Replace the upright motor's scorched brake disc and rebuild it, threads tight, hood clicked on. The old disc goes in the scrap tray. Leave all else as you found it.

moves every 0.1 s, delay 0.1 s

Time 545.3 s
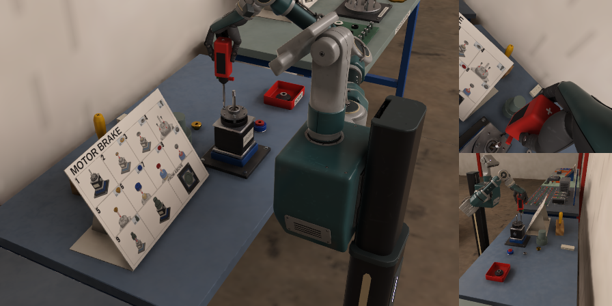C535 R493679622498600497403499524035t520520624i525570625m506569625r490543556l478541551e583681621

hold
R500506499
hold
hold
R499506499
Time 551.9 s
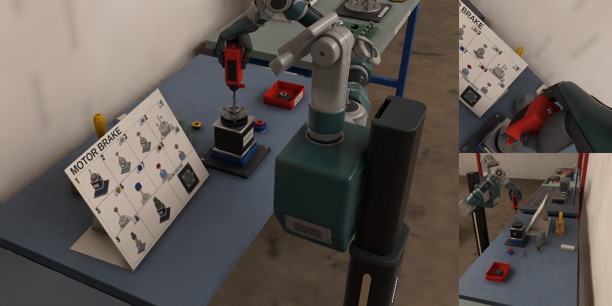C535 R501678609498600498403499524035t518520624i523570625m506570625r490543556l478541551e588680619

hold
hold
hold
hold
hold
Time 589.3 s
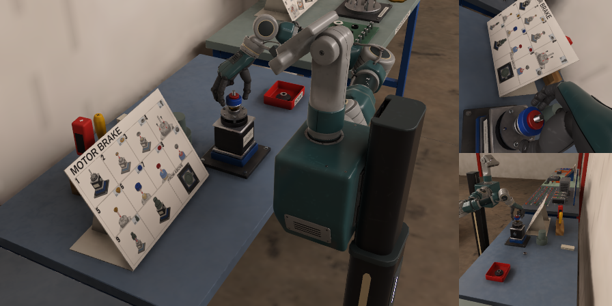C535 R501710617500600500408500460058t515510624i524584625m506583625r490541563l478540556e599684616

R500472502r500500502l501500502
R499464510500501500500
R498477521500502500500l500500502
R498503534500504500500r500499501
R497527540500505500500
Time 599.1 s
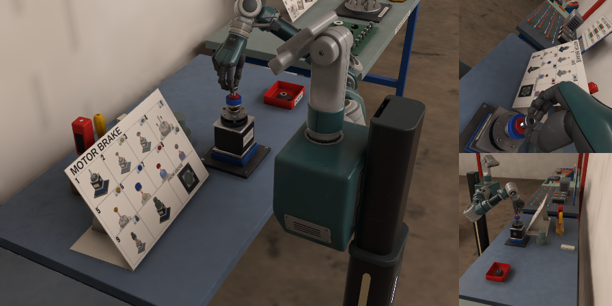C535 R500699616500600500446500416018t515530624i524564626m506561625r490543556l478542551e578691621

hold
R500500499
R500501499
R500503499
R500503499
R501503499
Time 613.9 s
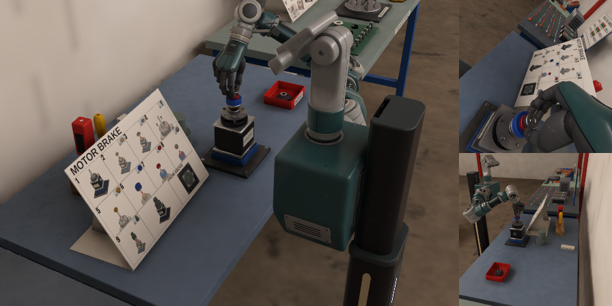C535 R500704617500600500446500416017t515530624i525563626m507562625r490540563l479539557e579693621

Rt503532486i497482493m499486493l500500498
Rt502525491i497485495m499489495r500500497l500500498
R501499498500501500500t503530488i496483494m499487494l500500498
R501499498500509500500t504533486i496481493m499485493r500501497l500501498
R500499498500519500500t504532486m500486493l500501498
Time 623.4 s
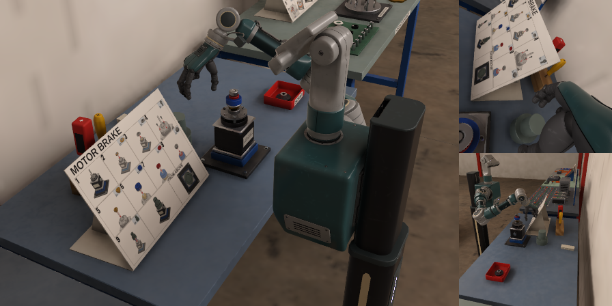C535 R474711627500600499413500451072t514503624i524590625m507591625r490540566l479539560e564698621

R462529514501497501500e465506495
R466530513501497501500e468505494
R470529511501497501500e470505493
R479526507
R490521503
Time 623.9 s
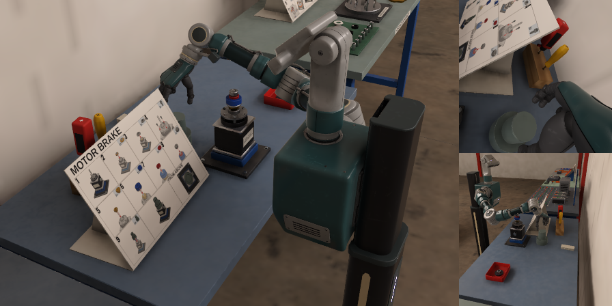C535 R456727635500600500416500446072t514503624i524590625m507591625r490540566l479539560e546702619

R499513500
R501504499
hold
hold
R500505499
R500511499
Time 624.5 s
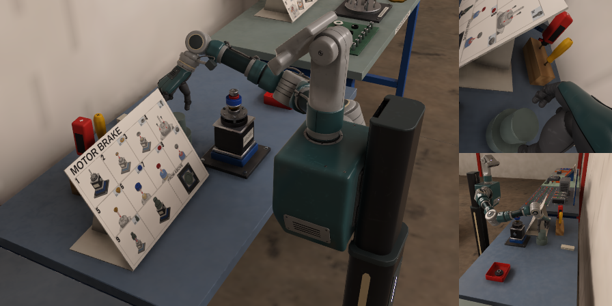C535 R455732635500600500416500446072t514503624i524590625m507591625r490540566l479539560e544704618

R500514499
R500514499
R501514499
R501514499
R500513499
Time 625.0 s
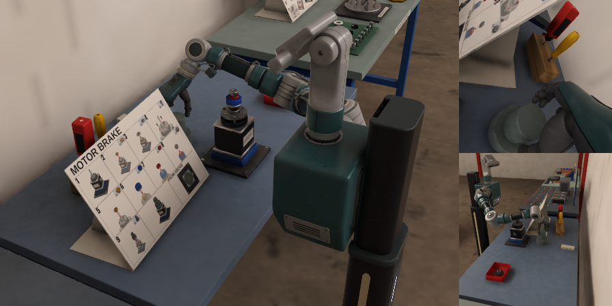C535 R455739636500600500416500446072t514503624i524590625m507591625r490540566l479539560e545707617

R500511498
R501507498
hold
hold
hold
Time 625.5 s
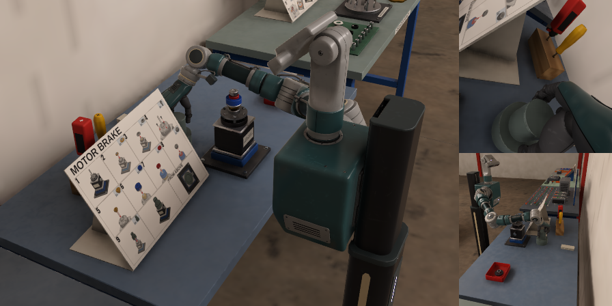C535 R455744635500600500416500446072t514503624i524590625m507591625r490540566l479539560e546709617

Rt501508500i500494500m500494500
Rt501513500i500489500m500489500
Rt500513500i500488500m500488500
Rt500507500i500488500m500488500
Rt500497500i499500500m500488500
Rt501512499i499495499m500496499r500500499l500500499
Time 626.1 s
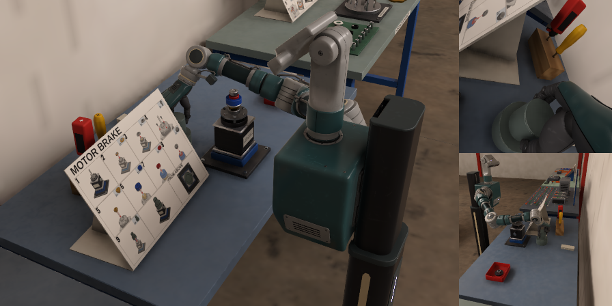C535 R455744635500600500416500446052t515511624i524579626m507578625r490540566l479539560e546709617

Rt503540490i498485497m499488495r500500497l500500498
Rt506560475i498472493m499479491l500500497
Rt507561471i497468491m499472489r500500497
Rt508561469i496464489m499469487r500500497l501501497
Ri496463489r500500497
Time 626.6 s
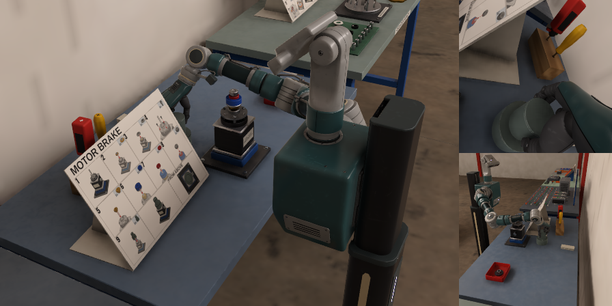C535 R455744636500600500416500446048t514515624i524580625m506578625r490540563l479539557e546709617

Rr500500497l501501498
Rr500500497l500500498
R500493499
R501482499t509561468r500501497l500500498
R505468497
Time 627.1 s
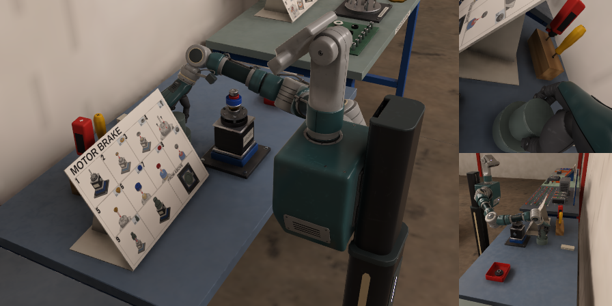C535 R455742636500600500416500446048t514515624i525579625m504576625r490540559l479540553e545709617

R512456493
R519449491500501500500m501471488r499501499l500501499
R524448489500503500500e519482508
R527449488500503500500e521480508
R528450487500503500500r500502499l500501499
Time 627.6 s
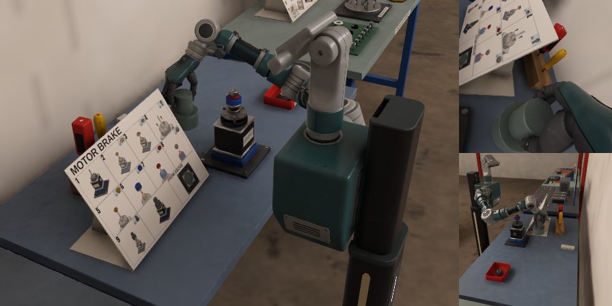C535 R463718632500600501415500448048t514515624i525579625m505576625r490542556l478541551e551702620

R527450487499503500500
R527450487499503499500
R527450488500502499500
R527449487500502500500
R531454486500503500500
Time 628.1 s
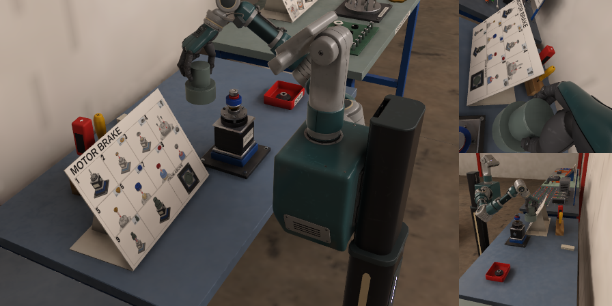C535 R477692626500600501412500452048t514515624i525579625m505576625r490543556l478542551e559692622

R537462484500504500500
R542478482500504500500
R546497480499505499500
R537519483499504499500
R520538491e553501491
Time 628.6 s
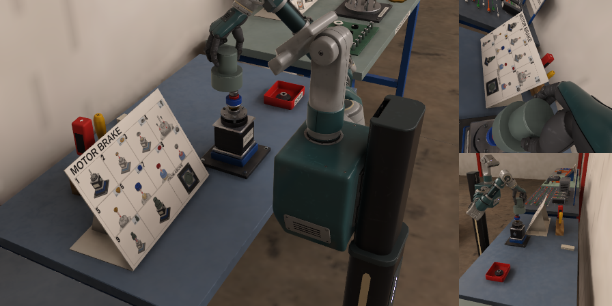C535 R498681618500600500409500459048t514515624i525579625m505576625r490543556l478542551e573688622

R505543496
R499535499
R499521499t510561468i495463488
hold
hold
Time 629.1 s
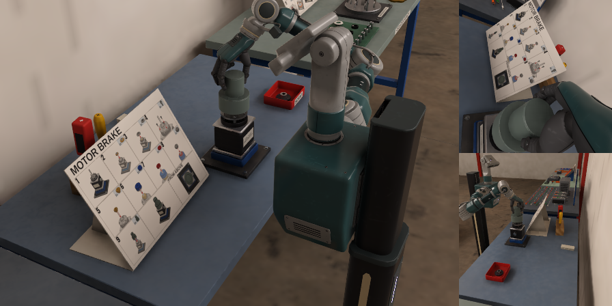C535 R500697617500600500408500460048t514515624i526579625m505576625r490543556l478542551e591688618

hold
hold
R500500499
R500502501
R500503502
R500504502
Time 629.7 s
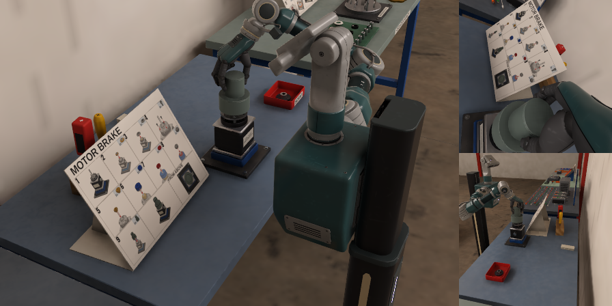C535 R500698617500600500409500460048t515515624i526579625m505576625r490543556l478542551e592688618

R501504500
R501504499
R501504498
R500504499
R500505499
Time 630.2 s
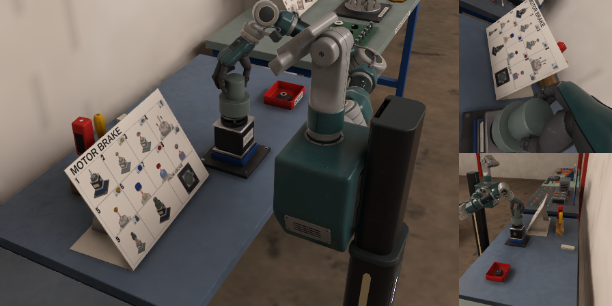C535 R501701618500600500408500460048t515515624i526579625m505576625r490543556l478542551e593688618

R500505499
R500503498
R500502498
Rt509562467i494462487
hold
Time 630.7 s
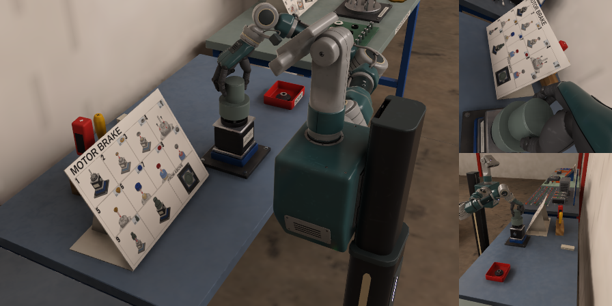C535 R500703618500600500408500460048t515514624i526579625m505576625r490543556l478542551e594687617

hold
Rt506562467i500464489
R500502498
R500508498
R501513499t501561468i501463489
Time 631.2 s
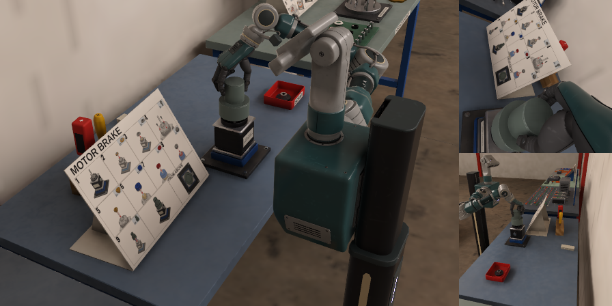C535 R500704618500600500408500460047t522515624i519580625m503574625r490543556l478542551e595687617

R501513499
R501512499t500561468
R500512499501501500500
R500511499
R501514499
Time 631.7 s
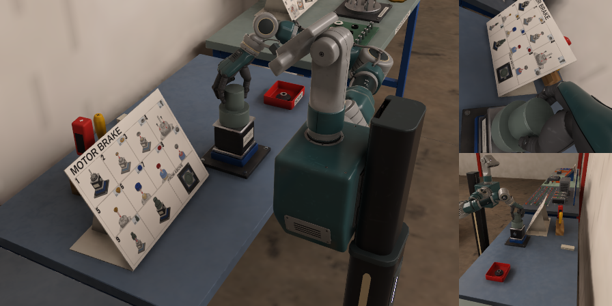C535 R500709618499600501408500461048t518515624i522580625m503575625r490543556l478542551e598686616

R501519499t506561468i499465490m502471488
R501522499
R501523499
R502519497
R502515497
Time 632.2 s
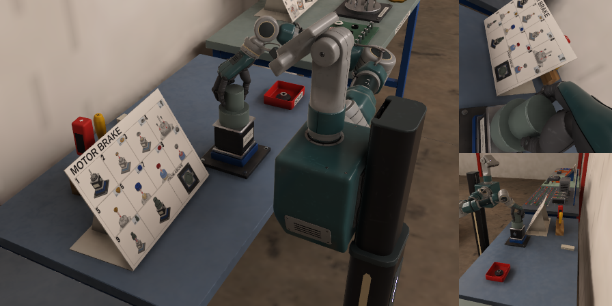C535 R500711619497600501408498462046t515516624i525580625m505574624r490543556l478542551e599685615

R502507497499498497500
R502500497
R503495496
R503492496
hold
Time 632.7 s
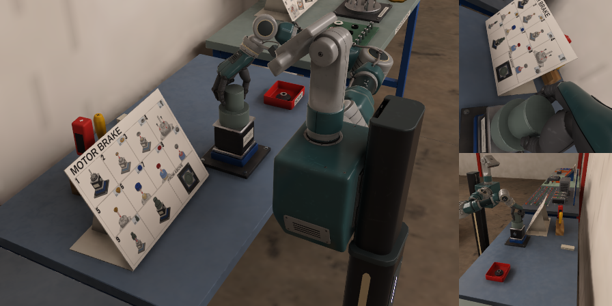C535 R500711619499600500408499461046t516516624i525580625m506575625r490543556l478542551e598686616

hold
R501498497500500500500
hold
hold
hold
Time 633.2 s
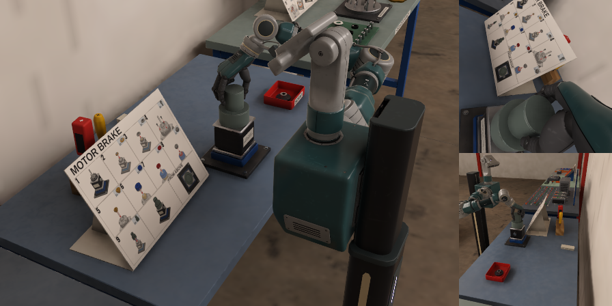C535 R500711619499600500408499461046t516516624i525580626m506575625r490543556l478542551e599686616

R500499499500500500500
hold
hold
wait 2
R501497497t502535490i497481497m500485495
R503494496501499499500t499500500i500499500m500499500
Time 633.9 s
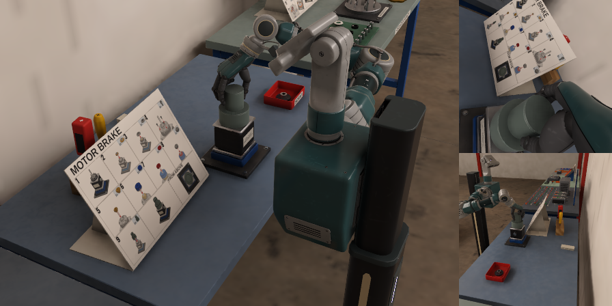C535 R500711619499600500408498462046t516516624i526580626m506574625r490543556l478542551e598686616

R503493495501498498500t500499500i500501500m500501500
Rt500499500i500501500m500501500
Rt501499500i500501500m500500499
Rt501499500i500502500m500501500
Rt501491500i499508500m501506500r500498504l500498503
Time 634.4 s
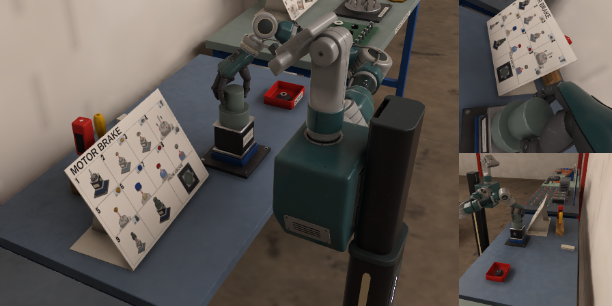C535 R500709618500600501408500460053t515513624i526583626m505579625r490543556l478542551e597686616

R501499499t500489500i499513500m501513500l500499503
Rt500487500i499515500m501520499r500498507l501498506
Rt500488500i499512499m500518499r500500504l501499503
Rt500492500i499507499m500508500r500500504
Ri499502499m500501500r500500502l500500502
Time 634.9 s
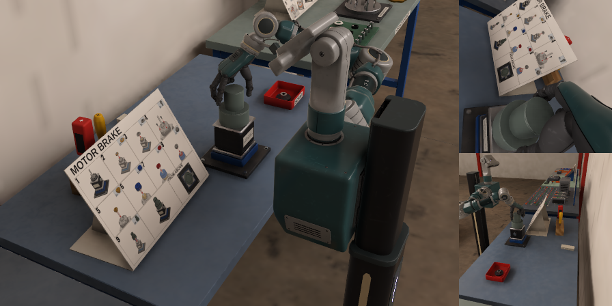C535 R501709618500600500408500460087t515498624i525601626m506599625r490541562l478540556e597686616

R500493498i500499500r500500502
R500483498i500497500m500499500r500500502
R501472498i500497500l500500502
R501462498r500499501
R503457494r500499501l501500501
